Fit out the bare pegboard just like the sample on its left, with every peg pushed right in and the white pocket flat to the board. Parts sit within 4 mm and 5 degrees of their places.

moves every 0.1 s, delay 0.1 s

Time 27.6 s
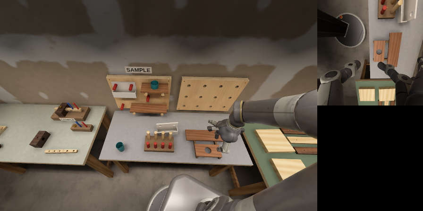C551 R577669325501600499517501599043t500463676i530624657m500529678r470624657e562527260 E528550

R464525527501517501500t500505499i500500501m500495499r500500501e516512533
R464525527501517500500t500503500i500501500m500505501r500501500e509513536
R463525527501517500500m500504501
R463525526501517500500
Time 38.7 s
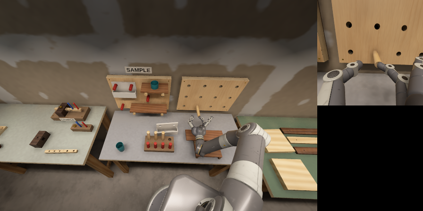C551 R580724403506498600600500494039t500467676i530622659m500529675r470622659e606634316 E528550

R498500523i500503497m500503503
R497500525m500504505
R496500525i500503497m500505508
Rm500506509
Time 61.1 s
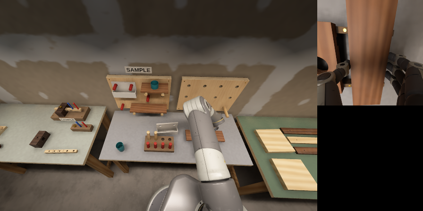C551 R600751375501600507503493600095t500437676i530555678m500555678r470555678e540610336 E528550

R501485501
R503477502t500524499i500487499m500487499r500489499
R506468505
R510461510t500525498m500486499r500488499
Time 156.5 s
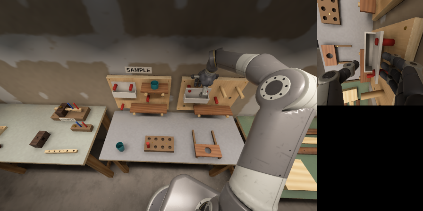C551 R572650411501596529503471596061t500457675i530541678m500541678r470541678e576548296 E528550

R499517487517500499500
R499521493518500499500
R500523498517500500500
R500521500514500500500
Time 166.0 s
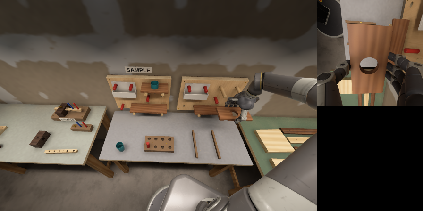C551 R624659375500600507503493600094t500437676i530555678m500555678r470555678e601552282 E528550

R515473535t500531497i500483499m500483499r500484499
R515482541
R515487544t500533497r500483499
R513492541
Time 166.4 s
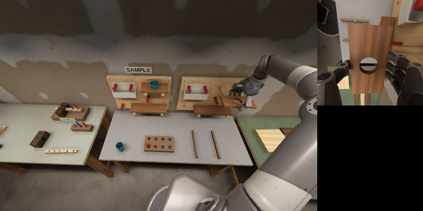C551 R631650392499600507503493600094t500438676i530555678m500555678r470555678e601563295 E528550

R511495537
R509498533
R507502528
R504505521
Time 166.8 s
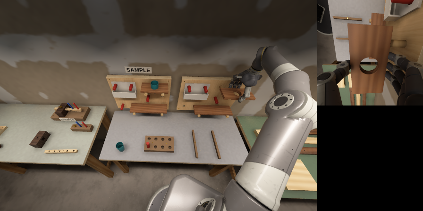C551 R635650408499600507503493600094t500438676i530555678m500555678r470555678e598579310 E528550

R502505513
R501502506
hold
R500499500
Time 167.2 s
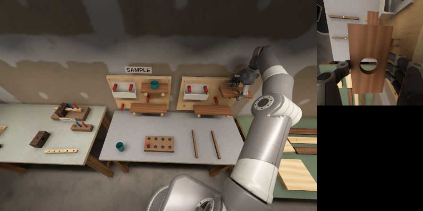C551 R635651410500600507503493600094t500438676i530555678m500555678r470555678e596585315 E528550

hold
hold
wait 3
R500502501
R500506502501500501500
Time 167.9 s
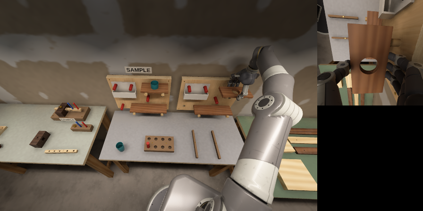C551 R635652411500600507503493600094t500438676i530555678m500555678r470555678e597585315 E528550

R500508502
R501508501
R500507501
R499506500
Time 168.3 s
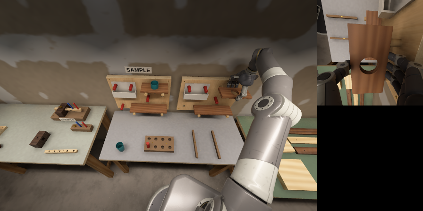C551 R635655411499600508503492600094t500438676i530555678m500555678r470555678e597586315 E528550

hold
hold
hold
Rt500517500i500491500m500491500r500491500
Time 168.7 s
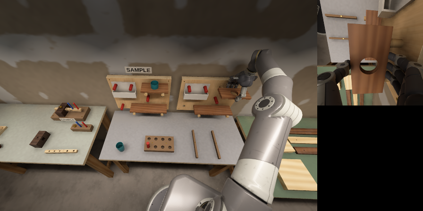C551 R635656412499600509503491600094t500437676i530555678m500555678r470555678e598586314 E528550

R500502500t500501500i500500501m500500501r500500501
Rt500499500i500502500m500502500r500501500
Rt500498500i500503500m500503500r500503500
Rt500497500i500503500m500503500r500504500
Rt500495500i500507500m500507500r500507500
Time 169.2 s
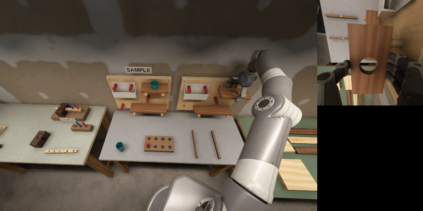C551 R635656412499600508503492600099t500435676i530557678m500558678r470558678e598586315 E528550

Rt500496500
Rt500499500
Rt500502500
hold
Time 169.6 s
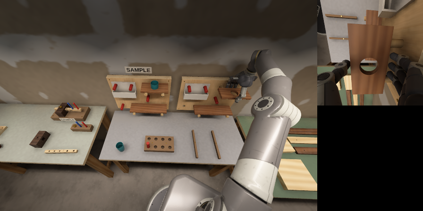C551 R635656412499600508503492600108t500433676i530564679m500564679r470564678e597586315 E528550

R500498499502500500500
R500495497507500500500
R501492495511500499500e519465464
R501489493515500499500e520462457
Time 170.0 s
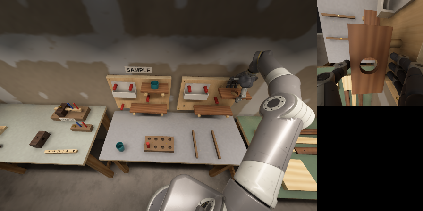C551 R635654411500598520503480598107t500434676i530564678m500564679r470564678e602577306 E528550

R500488494517500499500
R498488494518500500500
R498489496518500500500
R500490499518500500500
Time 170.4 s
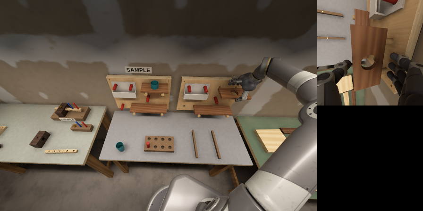C551 R635650409501591542503458591107t500434676i530564678m500564679r470564678e608563288 E528550

R500491502518500500500
R500492505518500499500
R500493507517500499500
R501494508514500500500
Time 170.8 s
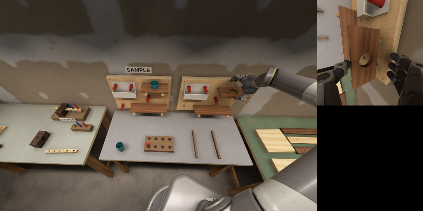C551 R635646412503576565502435576107t500433676i530564678m500564679r470564678e613560276 E528550

R501497507510500500500
R500499507
R500499506502500500500
hold
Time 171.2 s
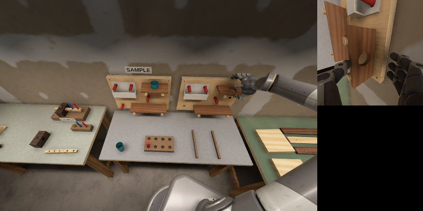C551 R635645415503570572503428570107t500433676i530564678m500564679r470564678e615561275 E528550

R501496496
R500490486
R499486480
R499487480
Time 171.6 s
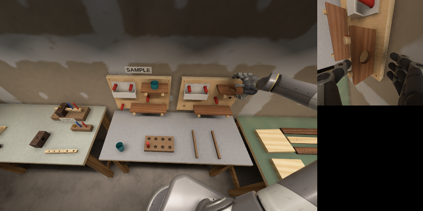C551 R635640409503570572503428569107t500433676i530564678m500564679r470564678e614558270 E528550

R499492486
R500497494
hold
hold
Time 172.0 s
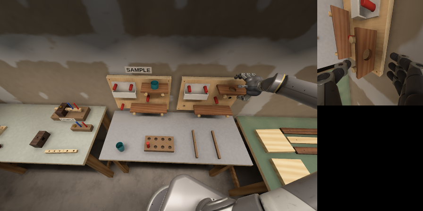C551 R635639406503570572503428570107t500433676i530564678m500564679r470564678e613556266 E528550

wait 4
Rt500499501i500503500m500501500r500503500
Rt500493502i500517499m500507501r500516499
Rt500485502i500532495m500516501r500533495
Rt500482501i500542488m500522500r500543488
